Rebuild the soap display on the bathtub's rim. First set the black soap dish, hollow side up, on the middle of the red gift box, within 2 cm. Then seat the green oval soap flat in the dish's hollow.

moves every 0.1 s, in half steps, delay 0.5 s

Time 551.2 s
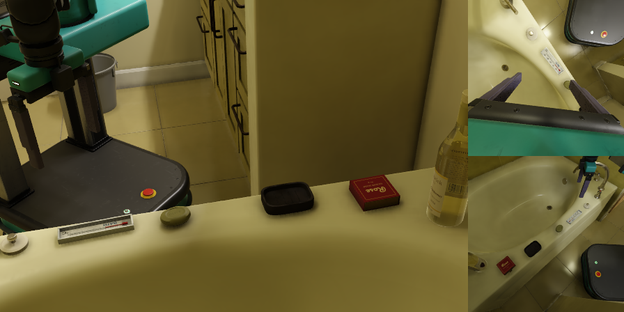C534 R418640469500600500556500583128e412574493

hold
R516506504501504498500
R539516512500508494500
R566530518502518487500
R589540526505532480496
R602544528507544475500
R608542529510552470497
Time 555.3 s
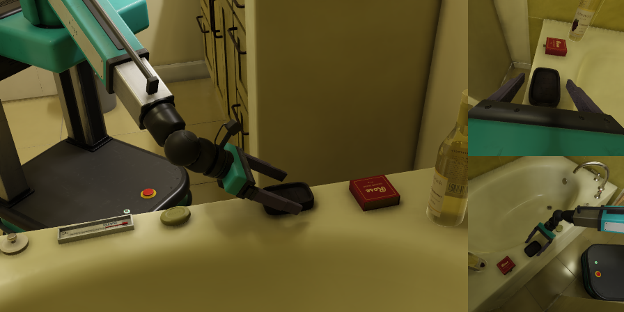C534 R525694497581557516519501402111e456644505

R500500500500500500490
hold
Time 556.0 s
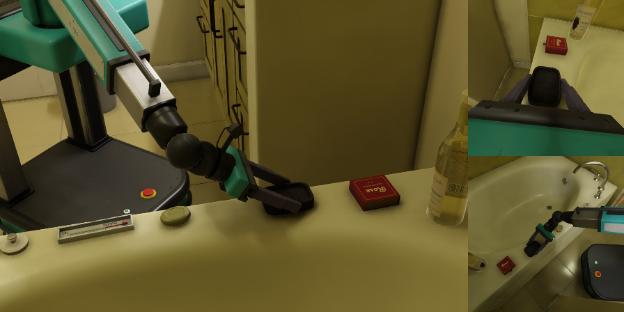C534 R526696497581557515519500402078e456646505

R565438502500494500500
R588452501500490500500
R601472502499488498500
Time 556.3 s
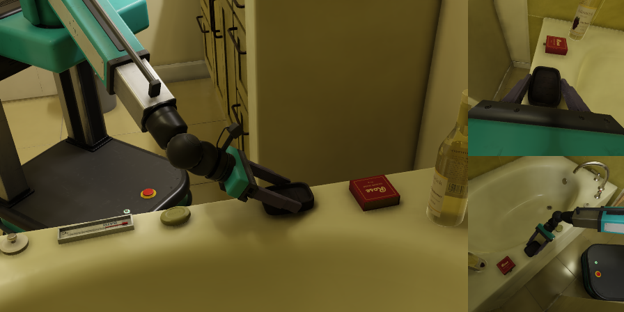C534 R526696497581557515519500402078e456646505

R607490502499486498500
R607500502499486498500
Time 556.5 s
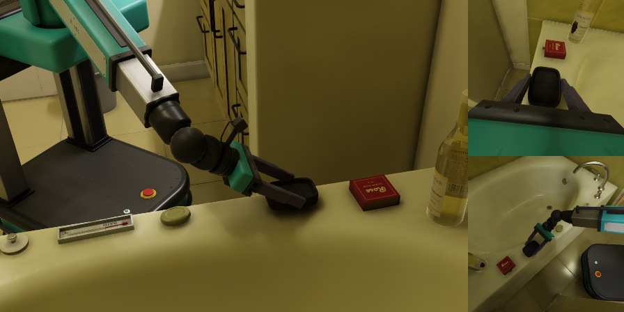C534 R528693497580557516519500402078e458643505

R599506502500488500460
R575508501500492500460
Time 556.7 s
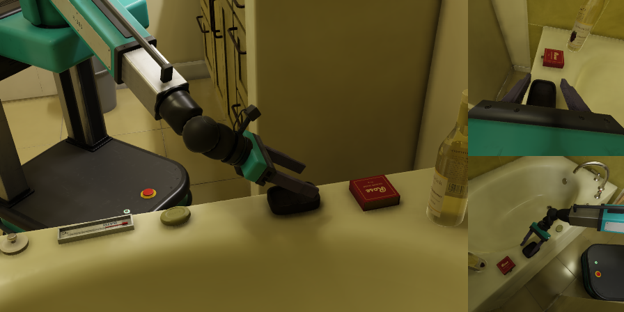C534 R537685498580558518522500402079e464638504

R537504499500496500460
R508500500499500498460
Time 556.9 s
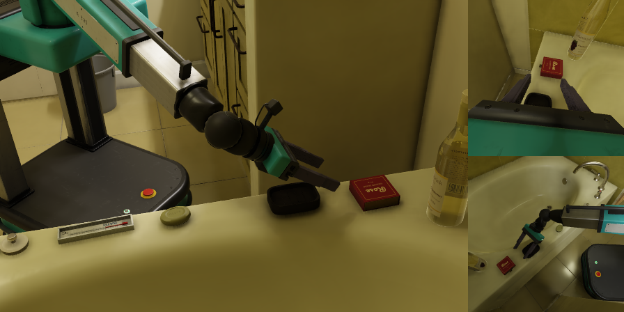C534 R548683498579558522527500404078e474635502

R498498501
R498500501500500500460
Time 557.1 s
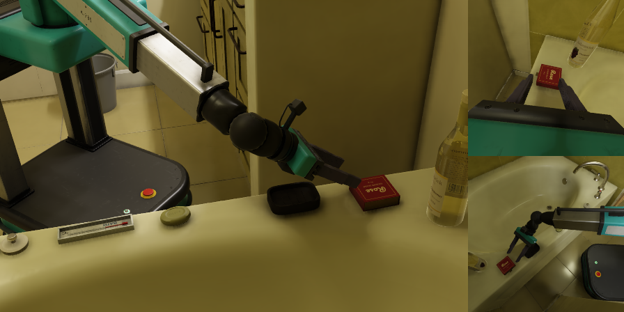C534 R559683499578558526532500405068e486636499

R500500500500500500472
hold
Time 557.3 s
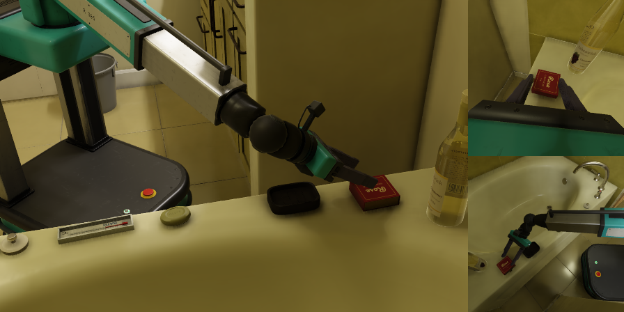C534 R566684499577558528534500406068e494637496

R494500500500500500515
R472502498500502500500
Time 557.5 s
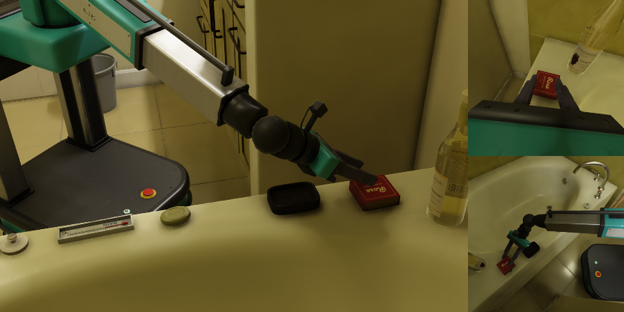C534 R567684499577558528534500406049e496637496

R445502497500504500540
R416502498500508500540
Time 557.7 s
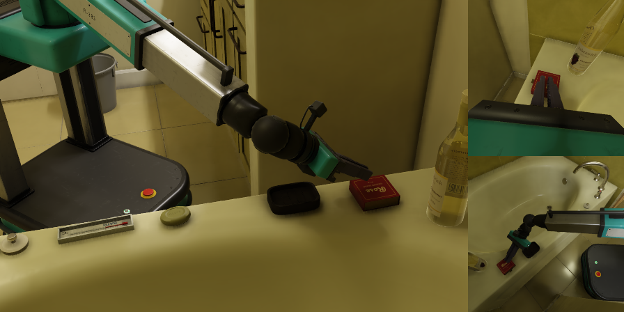C534 R566684499577558528534500406000e495637496

R399504496500510500540
R390506495500512500540
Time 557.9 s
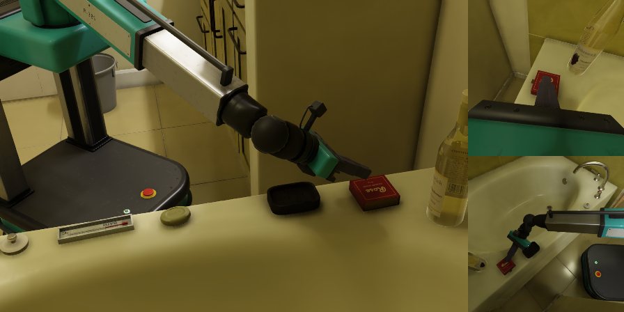C534 R566684499577557528534500406000e495637496

R392506494500514500540
R401506496500512500526
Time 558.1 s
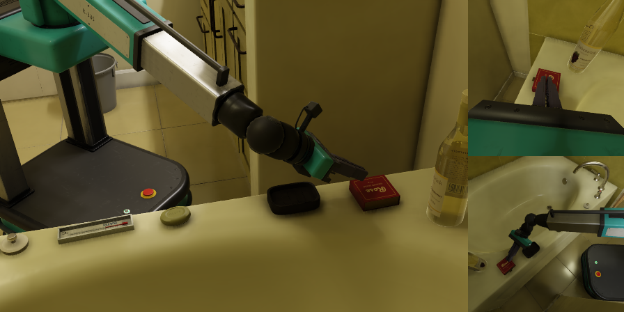C534 R563684499577557527533500406014e493637497

R414504498501508502500
R437504498501504502500
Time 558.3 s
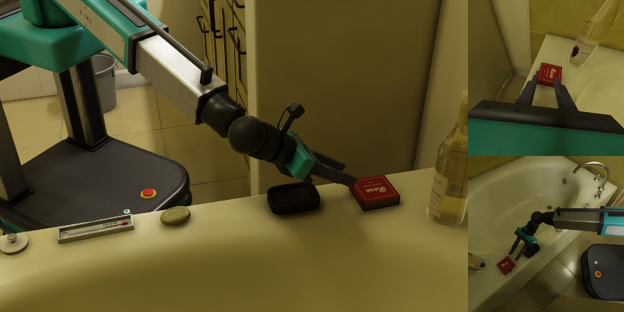C534 R553684498578557524530500405054e485637498

R458504498
R479502498
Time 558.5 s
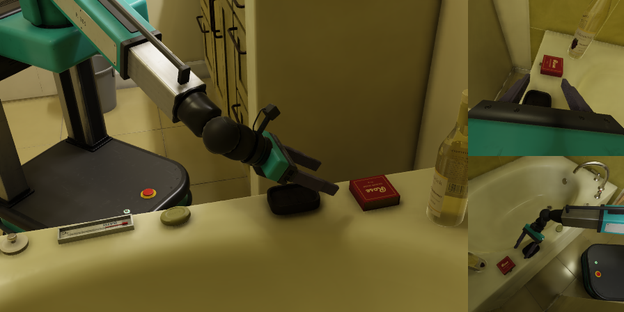C534 R544685497579557522527500404084e473637500

hold
hold
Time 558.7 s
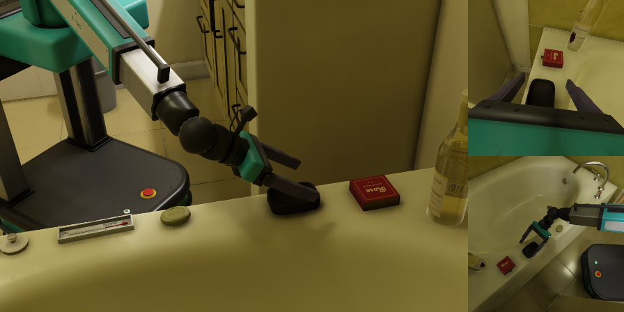C534 R531685497580557517521500402110e463637503

hold
hold
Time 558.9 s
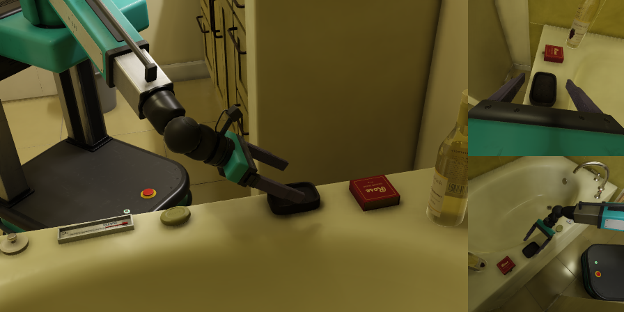C534 R525686496580557516520500402110e456637504

R509516502500502500500
R518532503
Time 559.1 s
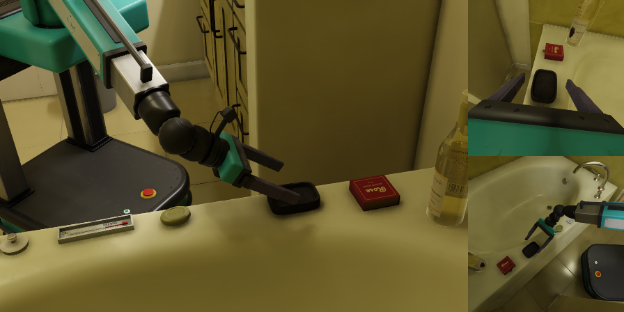C534 R523686496580557516520500402110e454637504

R524542503
R524540503500500500460
R520534505500500500460
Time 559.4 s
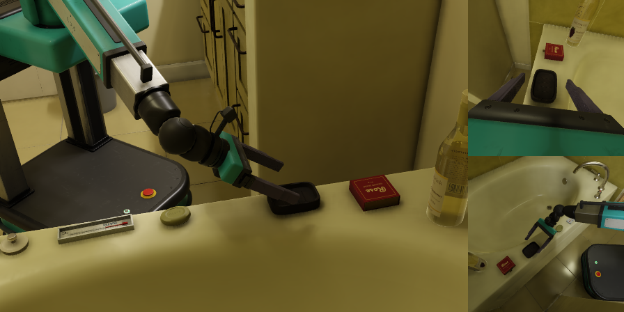C534 R523686496580557516520500402110e454637504

R513524502500500500460
R506512500
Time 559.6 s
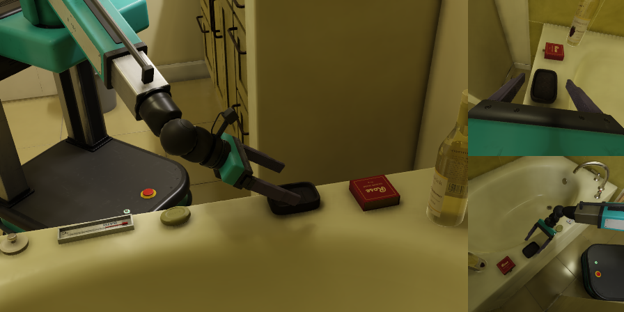C534 R524688497580557516519500402110e454638504

hold
R500500500500500500460
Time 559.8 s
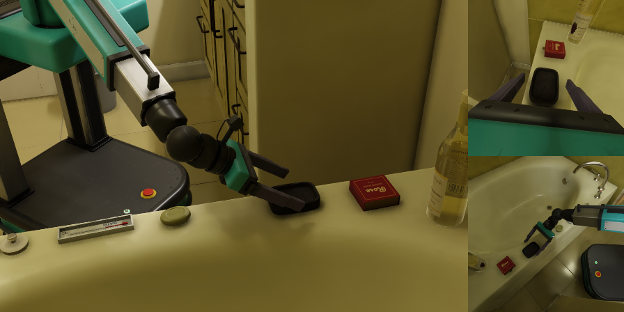C534 R527692497580557516519500402110e457642505

R498500501500500500460
R498500501500500500490
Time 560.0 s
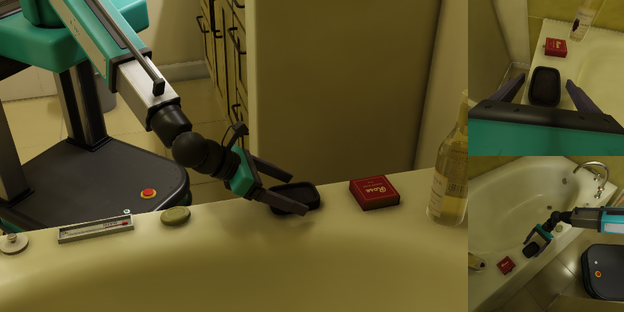C534 R529696497580557516519500402110e459645505

R500500500500500500490
R500500500500500500490
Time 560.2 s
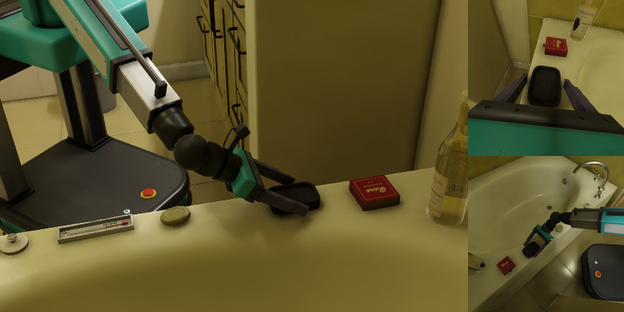C534 R530697497580557516519500402087e460647505

hold
hold
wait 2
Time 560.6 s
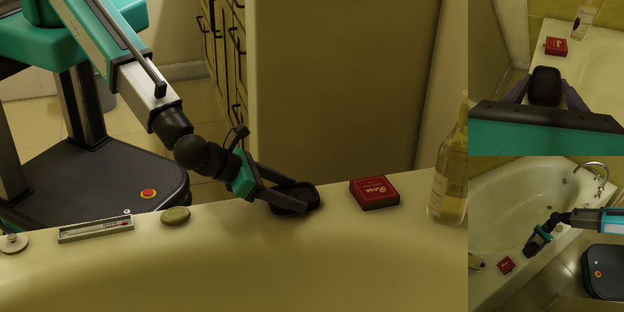C534 R529697497580557516519500402077e459647505

hold
R508482500
R521464500
R542446500
R559440501500498500500
R580450502500496500500
R594470501499494498500
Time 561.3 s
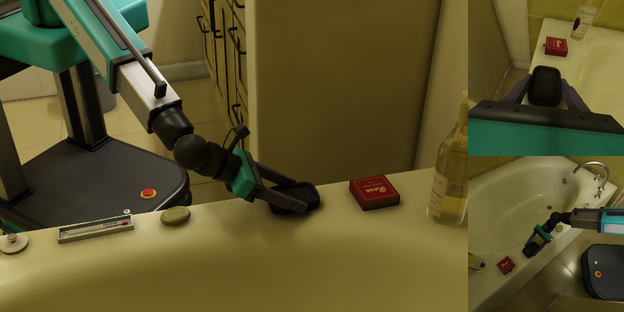C534 R529697497580557516519500402077e459647505

R602488501499492498500
R601498504499492498500
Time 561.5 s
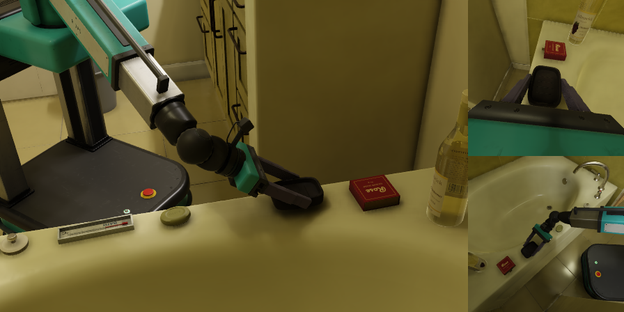C534 R532692497580558516519500402077e461644505

R590504503
R576508503502496499500
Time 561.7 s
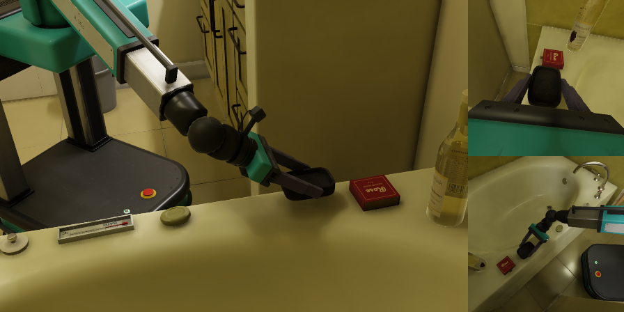C534 R537687498580558516520500402077e466638505

R556506500
R539504499
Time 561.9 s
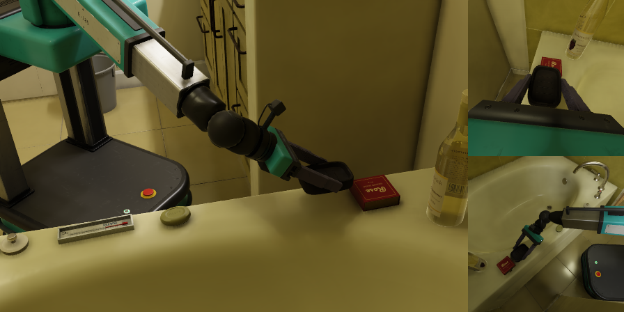C534 R550684498579558519523500403077e475636503

R521502500
hold
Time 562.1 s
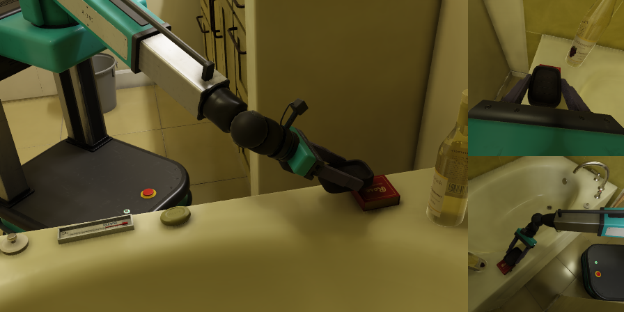C534 R560684499579558521526500403077e486636501

R498498501499500498500
R498498501
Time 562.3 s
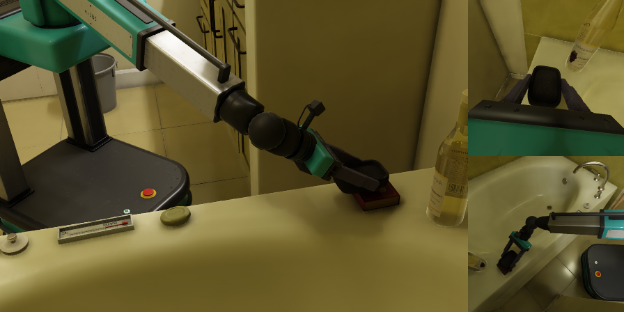C534 R568685499579558523527501404077e494637500

hold
hold
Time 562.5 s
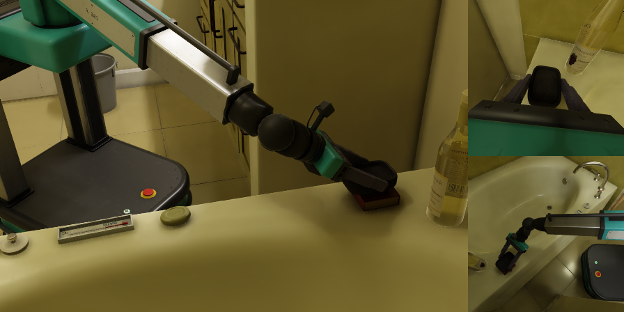C534 R571685499579558523527501404077e498638500

R509508504
R518516505
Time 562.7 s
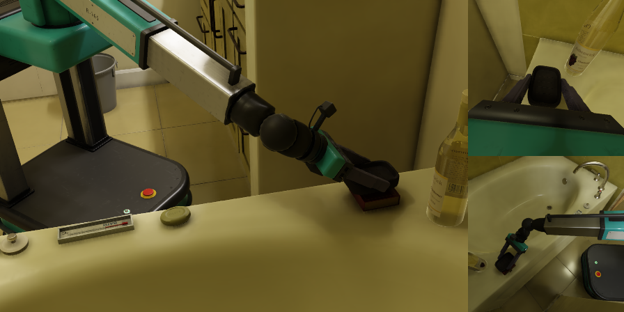C534 R572685499579557522527500404077e499638500

R520520505
R513518502
R507512502
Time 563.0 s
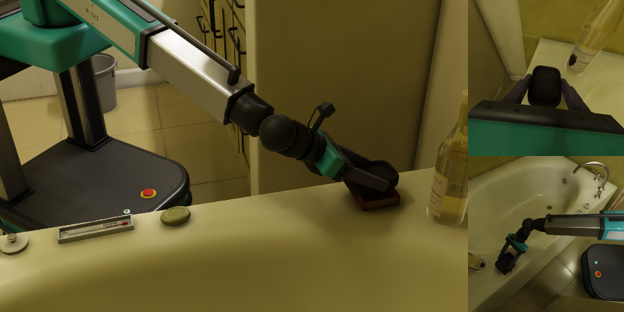C534 R572685499579557522527500404077e499638500

R502506501
R500502500
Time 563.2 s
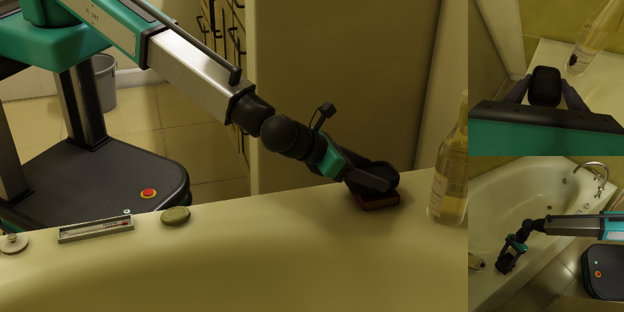C534 R573687500579557522527500404077e499639500

R500500500
hold
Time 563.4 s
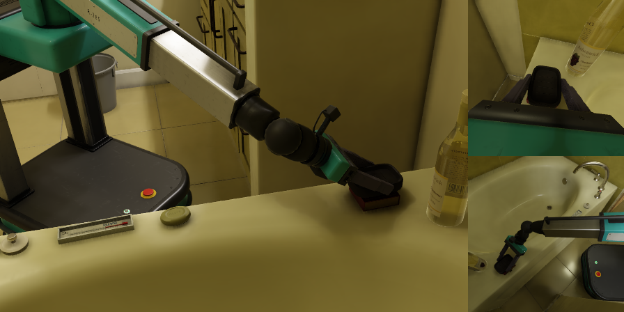C534 R575689500579557523527500404077e501641500

hold
R500500500500500500526
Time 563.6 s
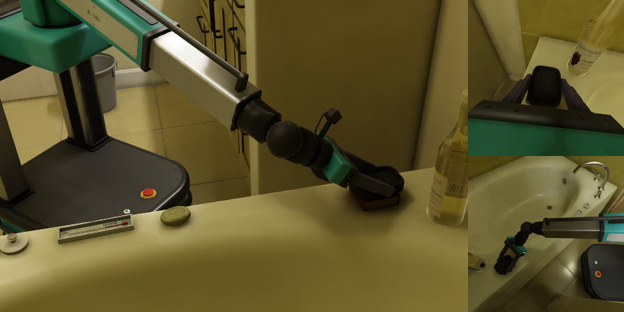C534 R575690500579557522527500404077e502643500

hold
hold
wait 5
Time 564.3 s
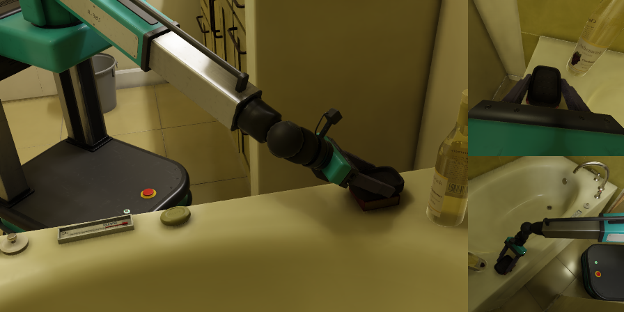C534 R575690500579557522527500404077e502643501

hold
hold
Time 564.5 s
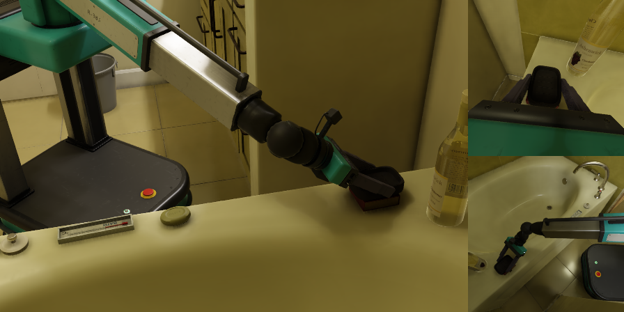C534 R575690500579557522527500404083e502643501

R480484495
R455468490
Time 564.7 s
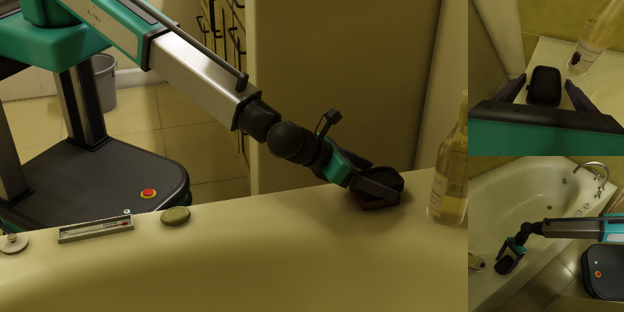C534 R575690500579557522527500404103e502643501

R427456484
R407458481501498502497
R393470484
R387482485501496502500
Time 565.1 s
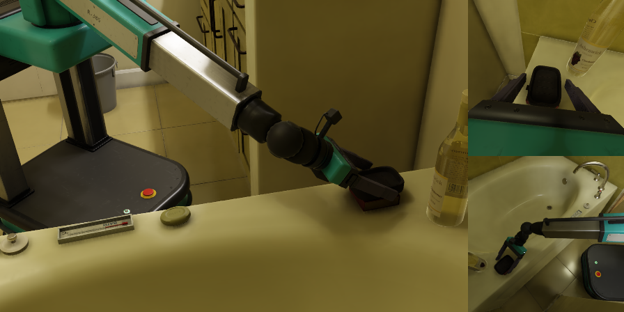C534 R575690500579557522527500404103e502643501

R386496488499496502495
R386504490499496502494
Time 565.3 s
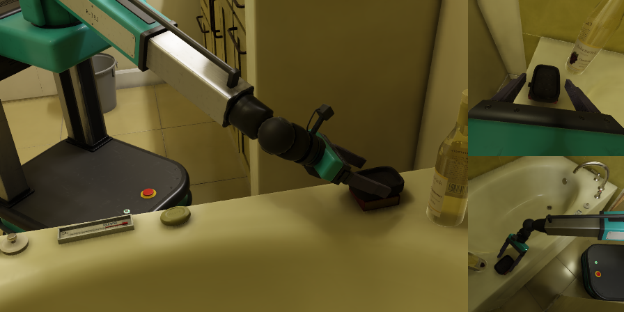C534 R569686499579557522527500404103e498640500

R385510492501494502500
R385510490501494502497
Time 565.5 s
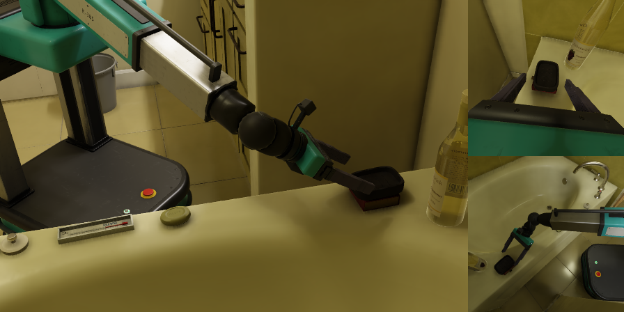C534 R559682497579558523528500404103e490636499

R385510490499494502500
R385510490499494502496
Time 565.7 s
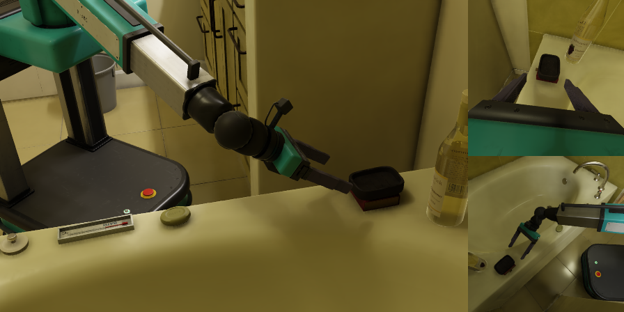C534 R547680495578558524529500404098e479633497

R385510490499494502500
R385512490501494504497
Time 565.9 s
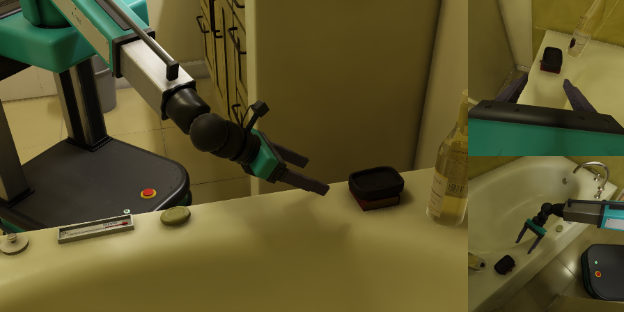C534 R535681494577558524530500405094e469633496

R385512490501494504500
R385512490499494502497
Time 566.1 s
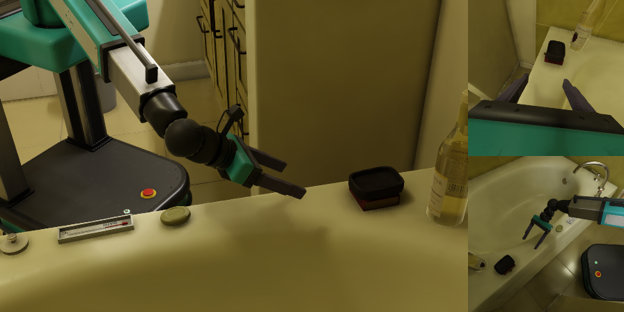C534 R525682493577559525531500405092e458633495

R385510490499496502500
R386510490501496504500
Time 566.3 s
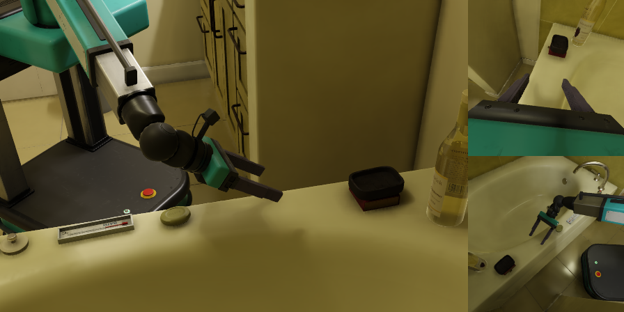C534 R510683491576559527534499406088e448634494

R395510489501496504500
R407510490499496502500
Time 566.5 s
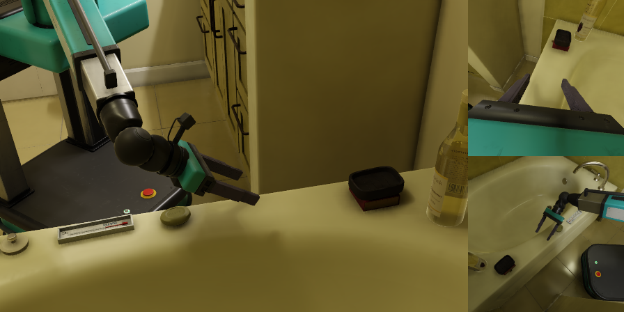C534 R498684490575560528535500406085e438634492

R431506493
R453504495501498502500
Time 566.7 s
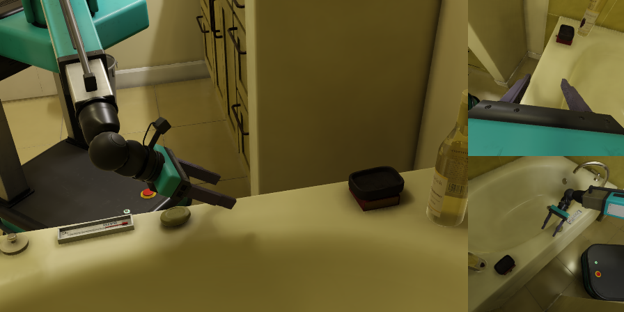C534 R486685489574560529537499407082e428634491

R476504497
hold
